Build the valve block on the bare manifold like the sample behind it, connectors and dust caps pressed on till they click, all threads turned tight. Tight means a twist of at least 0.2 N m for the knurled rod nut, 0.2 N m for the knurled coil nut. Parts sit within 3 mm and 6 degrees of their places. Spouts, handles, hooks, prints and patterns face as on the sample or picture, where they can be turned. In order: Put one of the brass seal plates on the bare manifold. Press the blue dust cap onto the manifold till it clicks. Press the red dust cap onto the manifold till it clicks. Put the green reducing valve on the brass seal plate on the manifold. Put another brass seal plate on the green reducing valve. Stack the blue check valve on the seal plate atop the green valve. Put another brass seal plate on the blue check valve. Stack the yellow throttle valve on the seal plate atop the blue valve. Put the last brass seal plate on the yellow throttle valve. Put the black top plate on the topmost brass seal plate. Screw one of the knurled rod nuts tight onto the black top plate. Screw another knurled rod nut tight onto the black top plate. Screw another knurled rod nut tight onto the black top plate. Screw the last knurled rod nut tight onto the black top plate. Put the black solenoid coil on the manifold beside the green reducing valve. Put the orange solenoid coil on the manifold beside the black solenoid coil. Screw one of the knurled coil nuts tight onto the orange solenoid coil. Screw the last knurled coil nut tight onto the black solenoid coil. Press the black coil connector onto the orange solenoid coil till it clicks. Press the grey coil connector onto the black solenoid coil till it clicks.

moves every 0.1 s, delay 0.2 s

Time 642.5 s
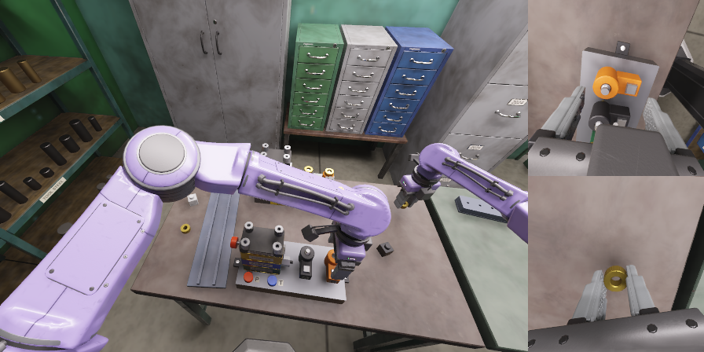C548 R617658358501600500599499514029e616578278 L543636305500600499490499401080e463555305

R444474462499474500500 L455458514500476501500e456468494
R444475461499474501500 L454465514500475501500
R445476461499474501500 L454471514499475501500
R445478461499474501500 L453476515499475501500
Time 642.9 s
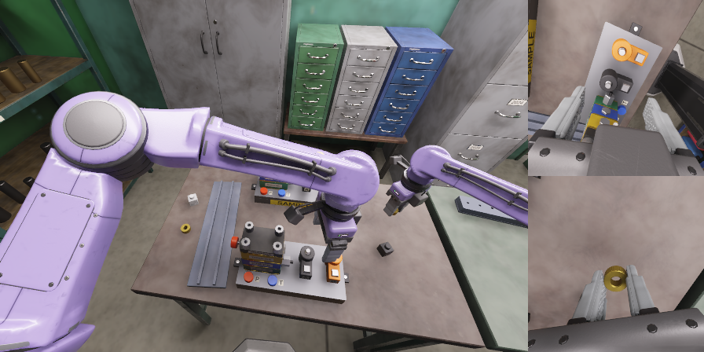C548 R599649346501600501591499541029e624572268 L532618308501600500510500401080e450543304

R445479461499474500500 L453480515500475500500e458483488
R444481461499474500500 L453484515500475500500e458486488
R444482461499474500500 L453487515500475500500e460489487
R445484461499474500500 L453490515499475501500e462490486
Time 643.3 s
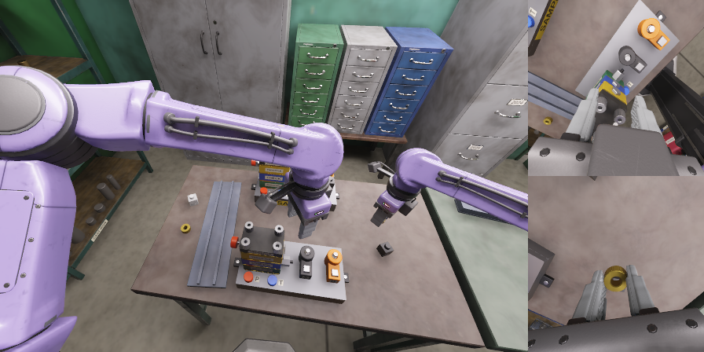C548 R581641334500600501576499565029e626570264 L517610313500600500538499407046e436535300

R445487461499474500500 L454494515499475501500e464493486
R446491462499475500500 L454497515500475501500e465495485
R450497465499477500500 L454500515500475501500e466497485
R456503470499479501500 L454503515500475500500e467499485
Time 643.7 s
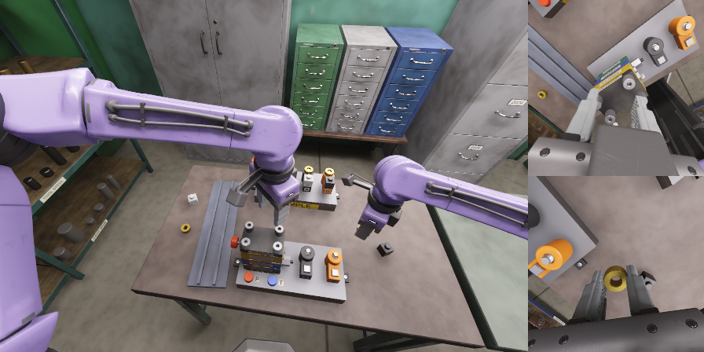C548 R564636321501600501554499584029e625567266 L502606318501600499562499421046e423532296

R467508477499484501500 L454506515500475500500e468501486
R478510484499489501500 L455510514500476500500e469503486
R488508491 L455514515500476501500e471506487
L455517514500476501500e473508488
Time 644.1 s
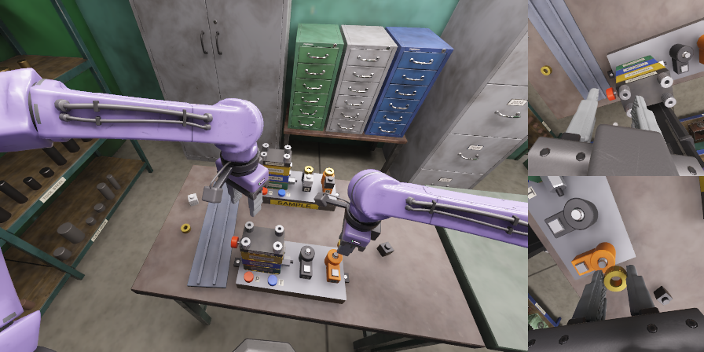C548 R549636311501600500532500595029e622566271 L487607323501600500581499442046e412531291

L454521515500475501500e474510489
L454525514500475500500e475511490
L454531514500475500500e476514492
L454536515500475500500e478516494
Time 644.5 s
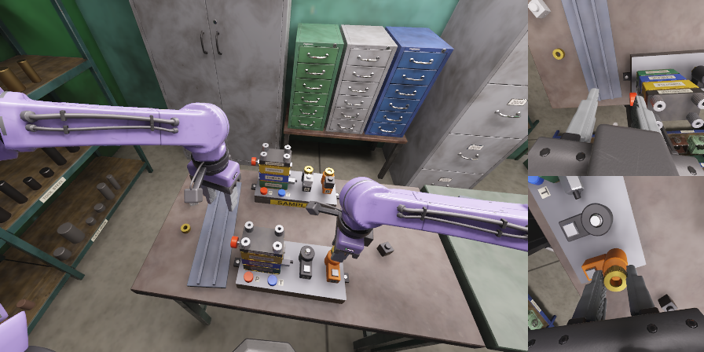C548 R546638308500600499527501596029e620567273 L472611327501600500594499466046e402533287

L455542515500476501500e480519497
L456547514500476501500
L458552513500477501500
L459556513500478500500
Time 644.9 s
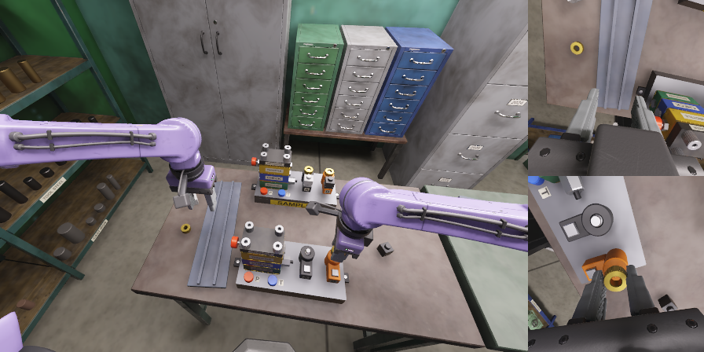C548 R546638308500600499527501596029e620567273 L458623332501600500600499494046e395539284

L463559511500480500500e490525506
L466559511501482500500e494526509
L472555509501485501500e496525510
L477548507501488501500
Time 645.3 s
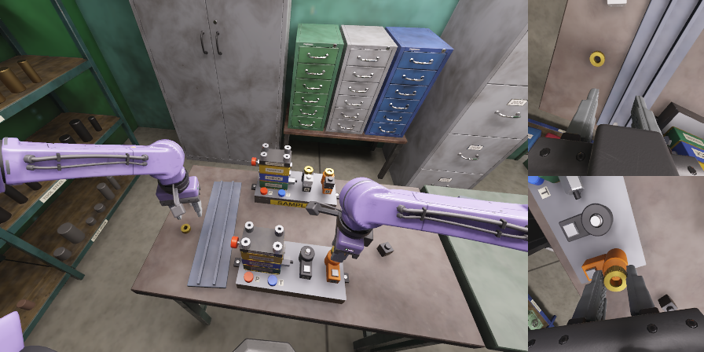C548 R546638308500600499527501596029e620567273 L444640336501600499598499519046e391546285

L484537505501492500500
L489526503500494500500
L494515502
hold
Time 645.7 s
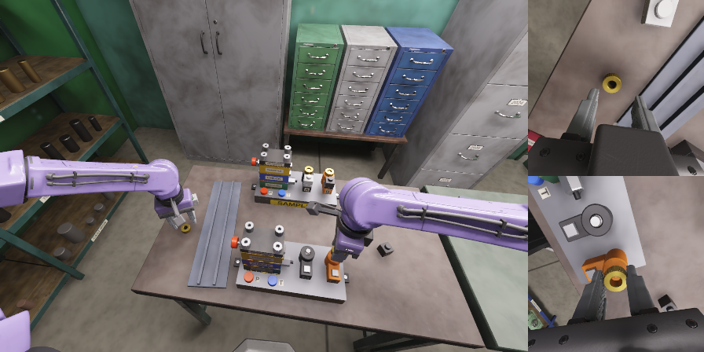C548 R546638308500600499527501596029e620567273 L436657339500600500594500533046e390553288

L499502500
hold
hold
hold
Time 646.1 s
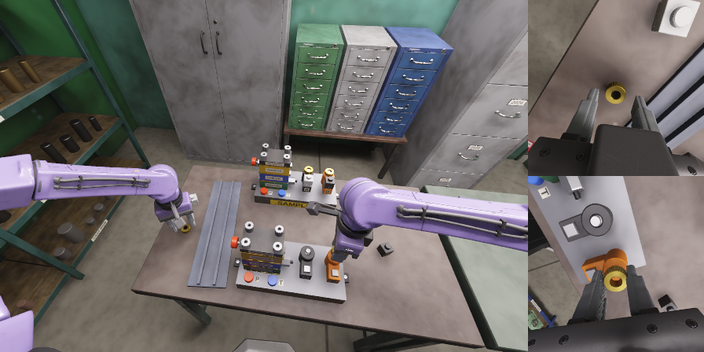C548 R546638308500600499527501596029e620567273 L434661339500600499593500536046e390555290

hold
L501499500
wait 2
R500502500500495500500
R500504500500491500500
R500506500
R500507499500495500500
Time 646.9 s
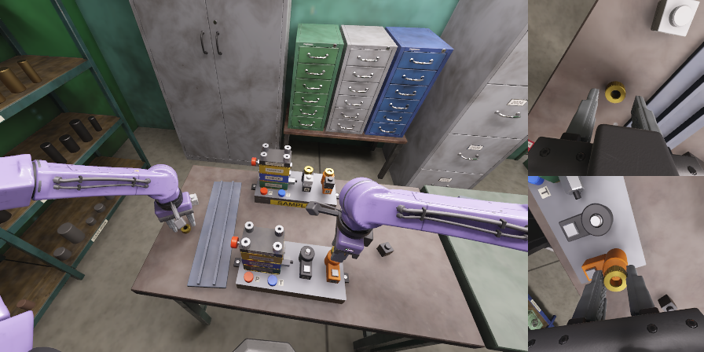C548 R546638308500600499526501596029e620567273 L435661339500600500593500536046e390555290

R500507500e500507501
R500507500501502500500
R500505500501521500500
R500502500501543500500
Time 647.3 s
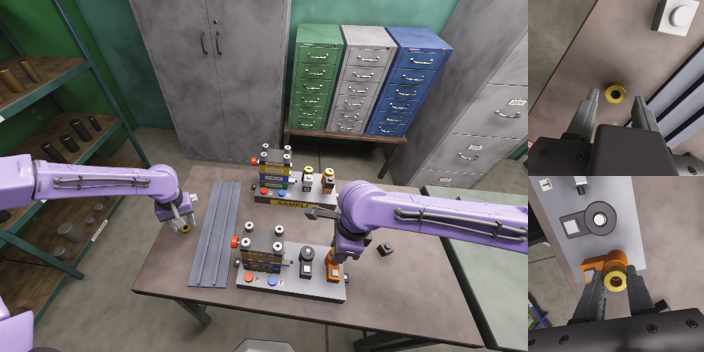C548 R546640308500600499519501598029e620568273 L435661339500600500593500536046e390555290

R500502500500560500500e498492501
R500502500500567500500
R500502500500570500500
R500502500500571499500e496490503
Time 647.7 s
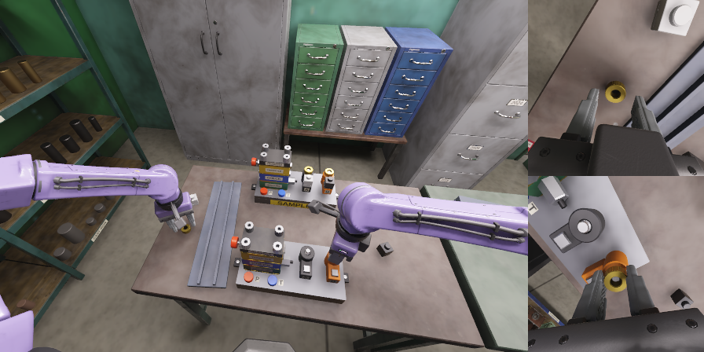C548 R546641308500600500553500585029e620567274 L435661339500600500593500536046e390555290

R500501500500571499500
R500501500500571499500
R500501500500571499500e496489502
R500501500500571499500
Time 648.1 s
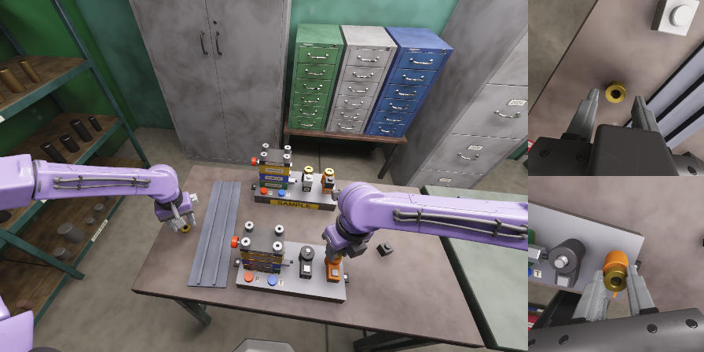C548 R546641308500600500597500523029e619564274 L435661339500600500593500536046e390555290

R500501500500571499500
R500501500500571499500e495487502
R500501500500571499500
R500501500500570499500
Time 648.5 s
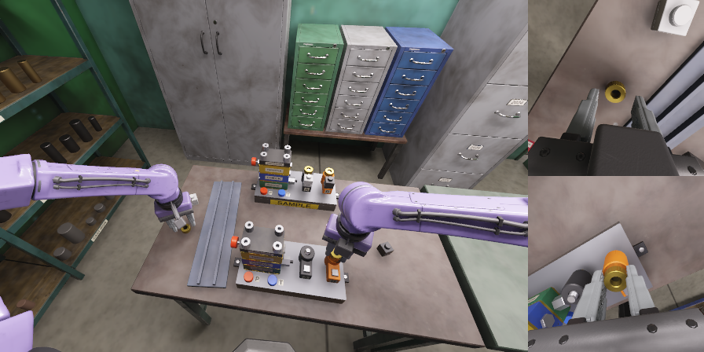C548 R546641308500600500585500447029e618560274 L435660339500600500593500536046e390554290

R500501500500570499500e493486503
R500501500500570499500
R500501500500571500500e492486502
R500501500500571500500
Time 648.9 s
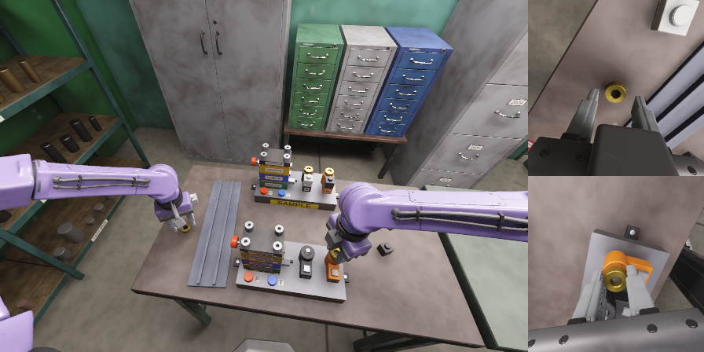C548 R546641308500600500522500403029e616555275 L435660339500600500593500536046e390554290

R500501500500571500500e490485502
R500501500500570500500
R500501501500570500500e489485502
R500501501500570500500
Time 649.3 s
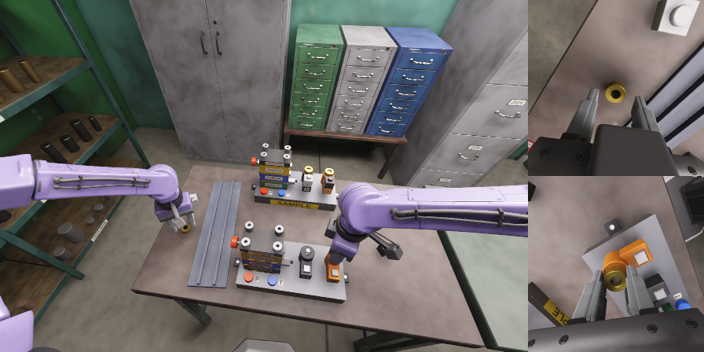C548 R546641308500600500446500416029e614550275 L435661339500600500593500536046e390555290

R500501501500571500500e487482501
R500501501500571499500
R500501501500571499500e485479501
R500501501500570499500
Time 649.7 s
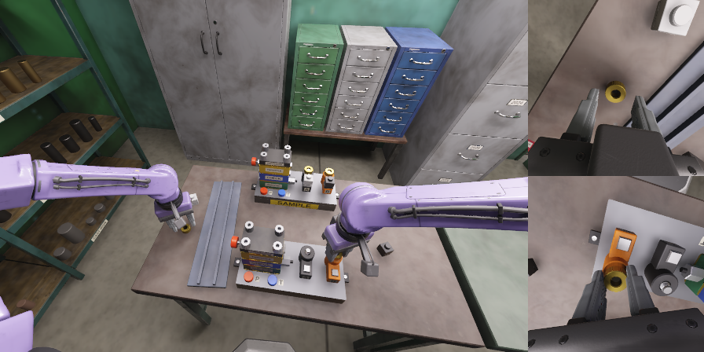C548 R546641308500600500402500478029e610544275 L435660339500600500593500536046e390554290

R500501501500570499500e481478501
R500501500500570499500
R500501500500571499500e477477500
R500501500500571499500
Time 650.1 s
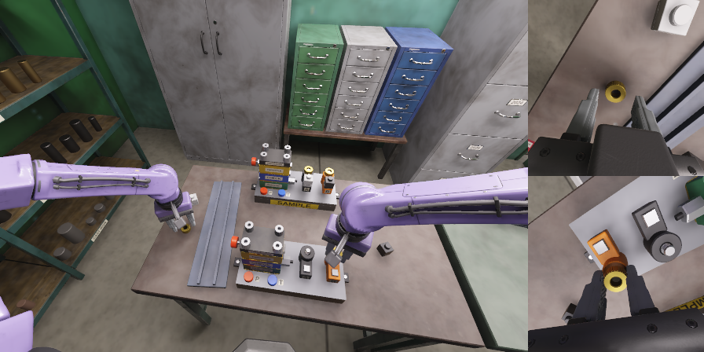C548 R546642308500600499416500554029e605537275 L435660339500600500593500536046e390554290

R500501499500570499500e454464498
R500501499500570499500e432455495
R500501499500570499500e416454492
R500501499500571499500e411463489
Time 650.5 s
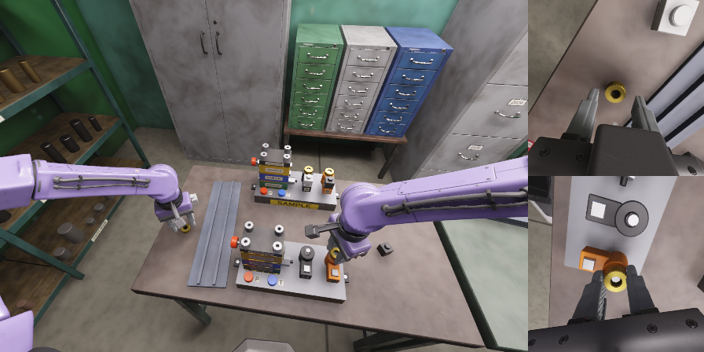C548 R546642308500600500479500598029e596528275 L435660339500600500593500536046e390554290

R500501499500571498500e414475488
R500501500500571498500
R500501500500571499500
R500501500501567499500
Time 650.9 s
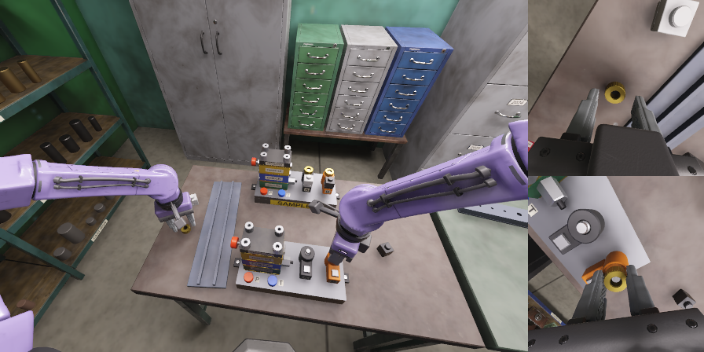C548 R546642308500600499555501584029e570515271 L435661339500600499593500536046e390554289

R500501500501548499500
R500500500501527499500
hold
hold
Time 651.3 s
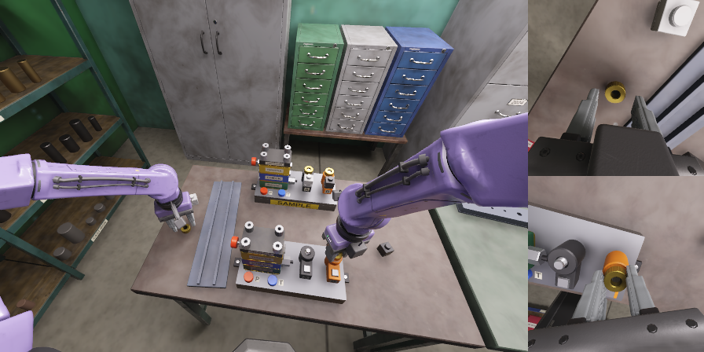C548 R546642308500600499597501525029e549514267 L435660339500600499593500536046e390554290

hold
hold
R500501500500500499511
hold
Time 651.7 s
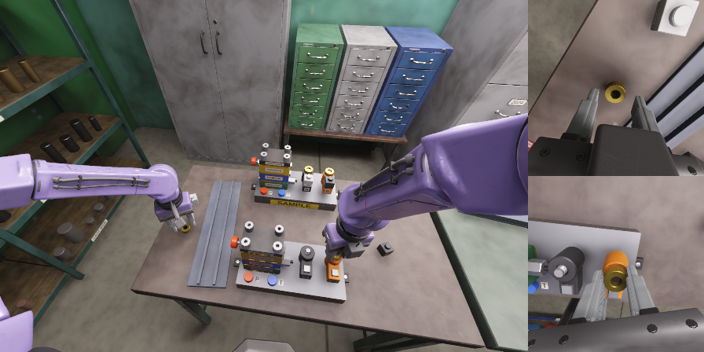C548 R546642308500600500599500516029e545514266 L435660339500600500593500536046e390554289

hold
R500500500
R500500500500488500500
R500500499500467500500
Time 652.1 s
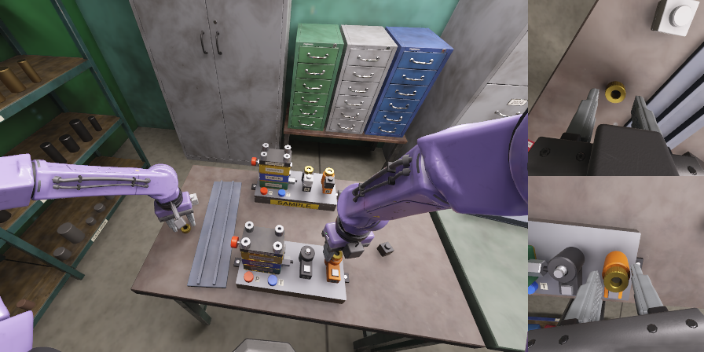C548 R546642308500600500599500516040e545514266 L435660339500600500593500536046e390554289

R500500499500447500500
R501500500499436500500
R501500500499431500500
R500500500499430500500
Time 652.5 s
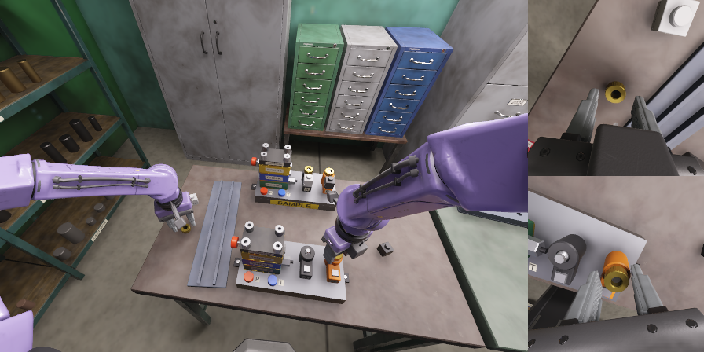C548 R546642308501600500586499551040e548514267 L435660339500600500593500536046e390554290

R500500500500430501500
R500500500500430501500e533501506
R500499500500430501500
R500500500500430500500e535505506
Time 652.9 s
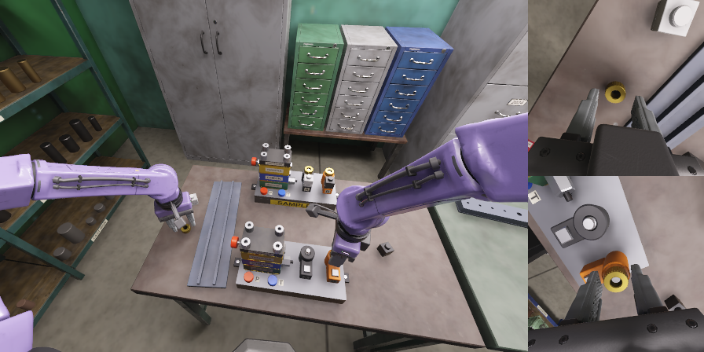C548 R546642308501600500525500597040e556513269 L435660339500600500593500536046e390554289

R500500500500430500500
R500500500500430500500
R500500500500430500500
R500500500500430500500e538513506
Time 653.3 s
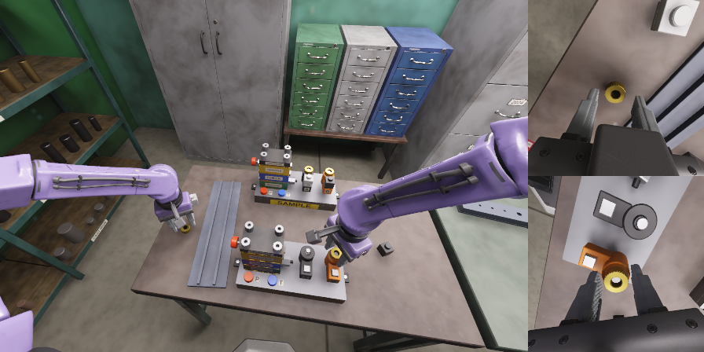C548 R546642308500600500449500586040e567515271 L435660339500600500593500536046e390554289

R500500500500431500500
R501500500500431500500
R501500501500431500500e540521505
R500500500500430500500
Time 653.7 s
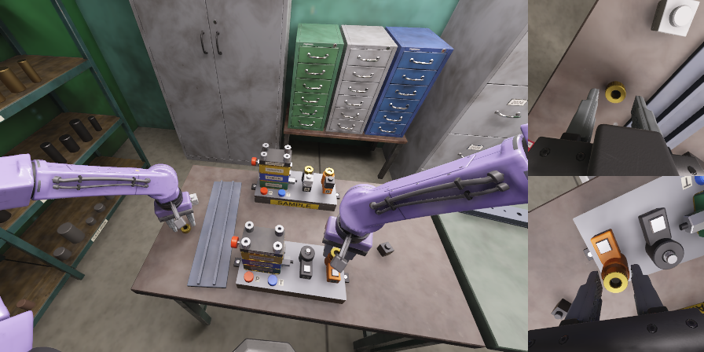C548 R546642308500600500403500524040e579518273 L435660339500600500593500536046e390554290

R500500501500430500500
R500500500500430500500e535525504
R500500500500430500500
R500500500500430500500e530527503
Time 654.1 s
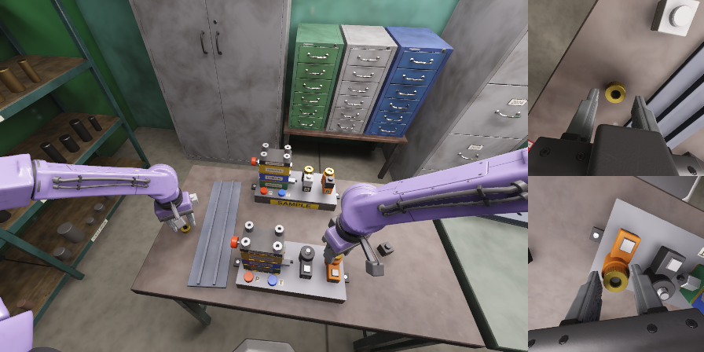C548 R546642308500600500414500448040e592525274 L435660339500600500593500536046e390554289

R501500500500430500500
R500500500500430500500e524526501
R500500500500430500500
R500500500500430500500e519524500
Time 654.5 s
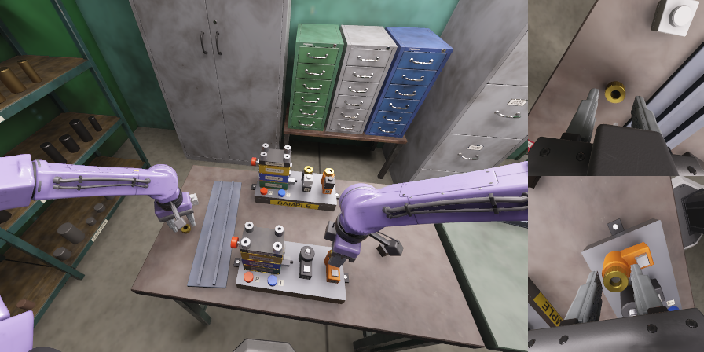C548 R546642308500600500476500403040e602533275 L435661339500600500593500536046e390555290

R500500500500430500500
R500500500500430500500e516523500
R500500500500430500500
R500500500500430500500
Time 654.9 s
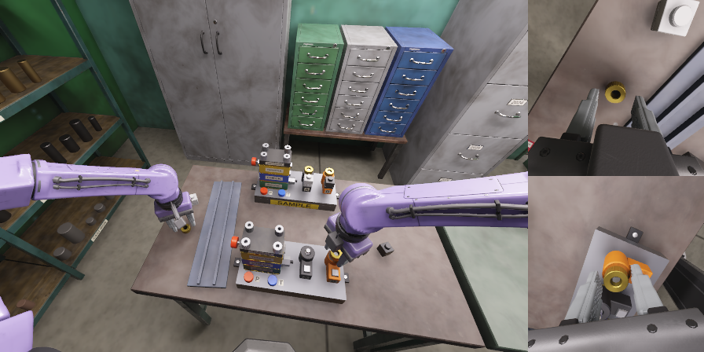C548 R546642308500600500552500415040e608541275 L435660339500600500593500536046e390554290

R500500500500430500500e512520499
R500499500500430500500
R500500500499430500500
R500500500499429500500e510518499
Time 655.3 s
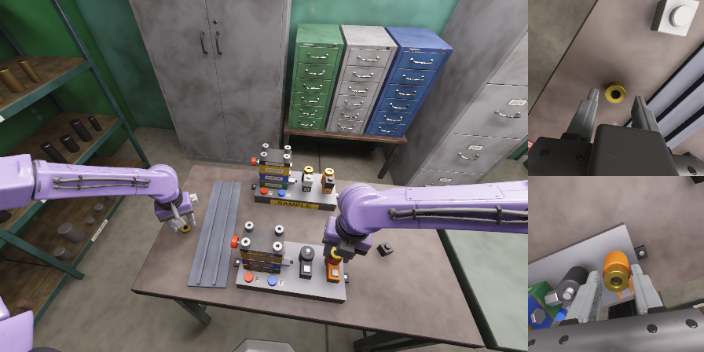C548 R546642308500600500597500477040e612547275 L435661339500600500593500536046e390554290

R500500500500429500500
R500500500500429500500
R500500500500430500500
R500500500499430500500e507516499
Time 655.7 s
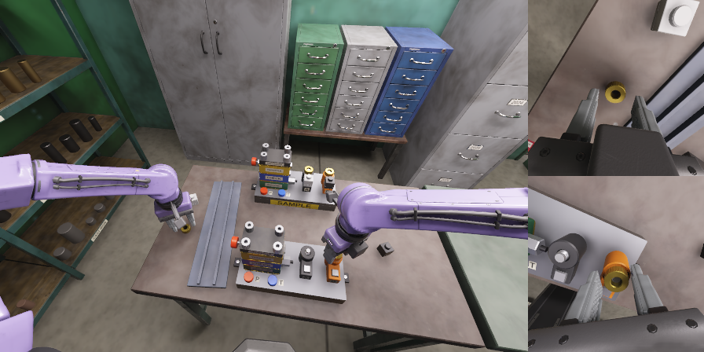C548 R546642308501600500585500553040e615553275 L435660339500600500593500536046e390554289

R500500500499442500500
R500500500500462501500
hold
hold
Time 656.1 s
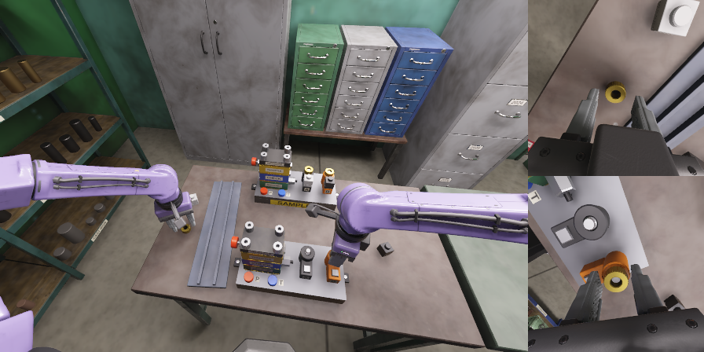C548 R546642308501600500528500596040e617558275 L435661339500600500593500536046e390555290

R500499500500499500460
hold
hold
hold
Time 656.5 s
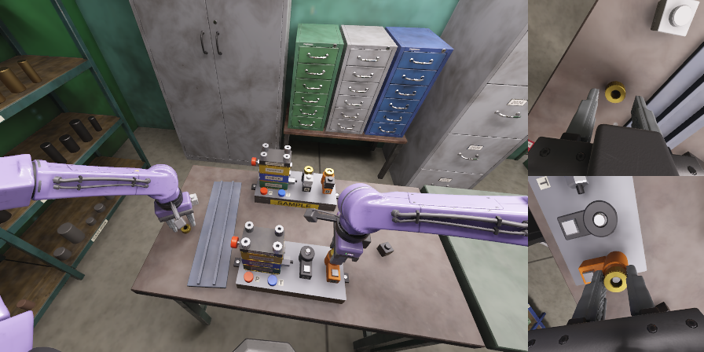C548 R546642308500600500519500598029e618559274 L435661339500600500593500536046e390554290

R500500500500512500500
R500500500500534500500
R500500500500554500500
R500500500500566500500e494486501
R500500500500570499500
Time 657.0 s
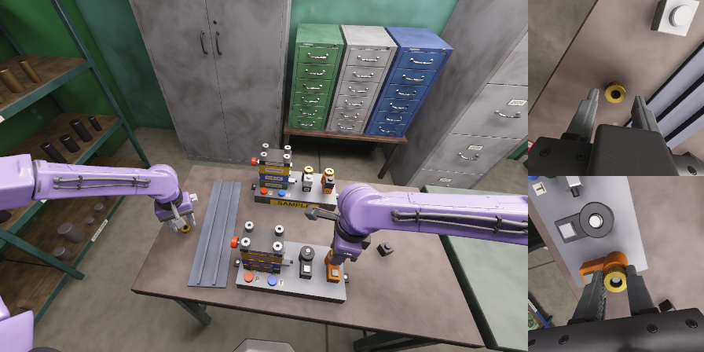C548 R546642308500600500531500595029e617558275 L435661339500600500593500536046e390554290

R500500500500572499500e493486502
R500500500500572499500
R500500500500572500500
R500500500500572499500e491482501
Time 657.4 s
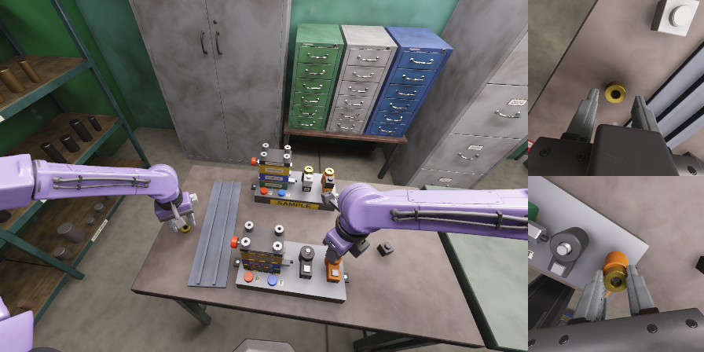C548 R546642308500600500588500548029e615553275 L435660339500600500593500536046e390554290

R500500500500573499500
R500500500500573499500e489482501
R500500500500573499500
R500500500500572499500
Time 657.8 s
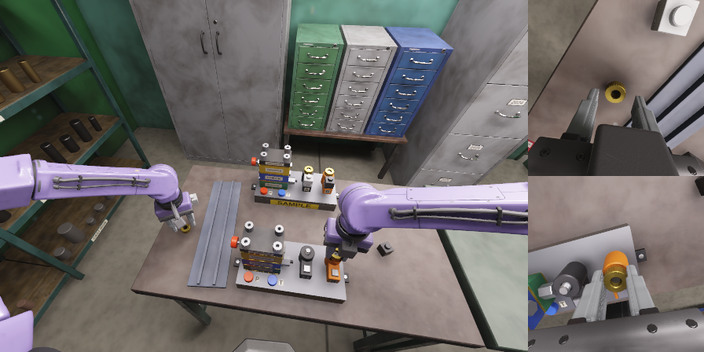C548 R546642308500600500595500470029e613548275 L435660339500600500593500536046e390554290

R500500500500572499500e484478501
R500500500500572499500
R500500500500573499500e481477501
R500500500500573499500
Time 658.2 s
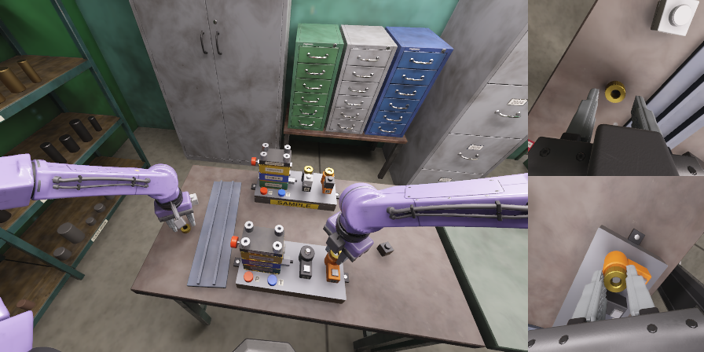C548 R546642308500600500544500410029e608541275 L435660339500600500593500536046e390554290

R500500500500573499500e476475500
R500500500500572499500
R500500500500572500500e471475498
R500500500500572500500e469475498
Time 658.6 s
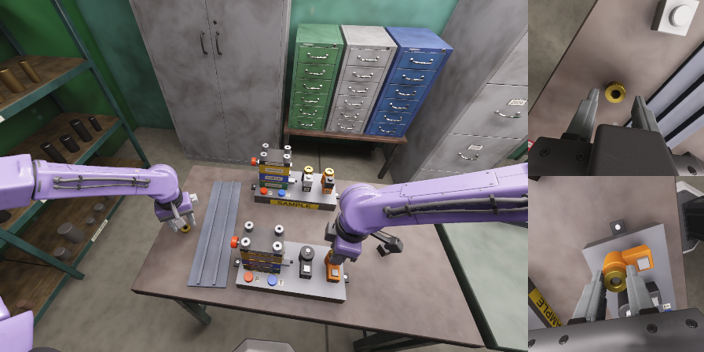C548 R546642308500600500464500407029e602534275 L435660339500600500593500536046e390554290

R500500500500573500500
R500500500500573499500e463477497
R500500500500572499500
R500500500500572499500
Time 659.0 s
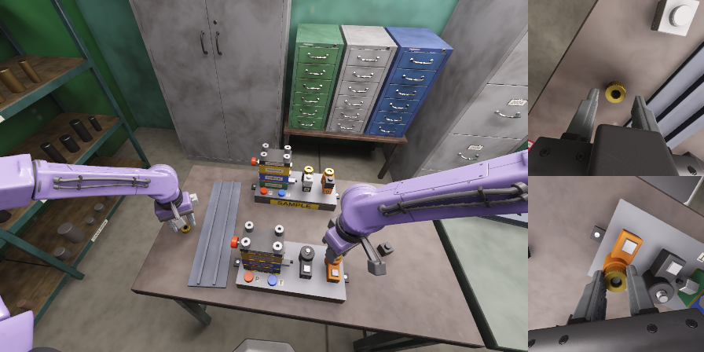C548 R546642308500600500408500461029e592525275 L435661339500600500593500536046e390555290

R500500500500572499500e459482495
R500500500500572499500
R500500500500572499500e461487495
R500500500500572498500
